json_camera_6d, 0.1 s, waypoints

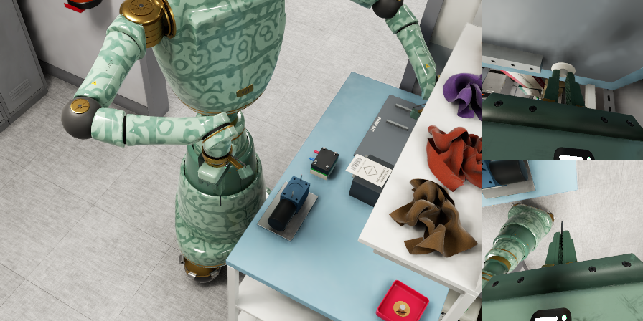R -56 69 1329, -1 64 77, -43 69 -58, 3. L 672 -63 1669, 49 74 46, 50 -68 54, 13. Base. Camera 1296, 1 -63 -77
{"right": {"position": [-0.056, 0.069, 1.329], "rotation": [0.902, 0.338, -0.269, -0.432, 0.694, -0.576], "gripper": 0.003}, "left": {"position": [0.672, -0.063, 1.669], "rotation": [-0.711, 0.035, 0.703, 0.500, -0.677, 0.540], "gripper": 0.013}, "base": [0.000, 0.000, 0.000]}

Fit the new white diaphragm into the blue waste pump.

{"right": {"position": [-0.056, 0.069, 1.329], "rotation": [0.904, 0.333, -0.268, -0.428, 0.695, -0.578], "gripper": 0.000}, "left": {"position": [0.640, -0.071, 1.636], "rotation": [-0.712, 0.033, 0.702, 0.506, -0.669, 0.544], "gripper": 0.000}, "base": [0.000, 0.000, 0.000]}
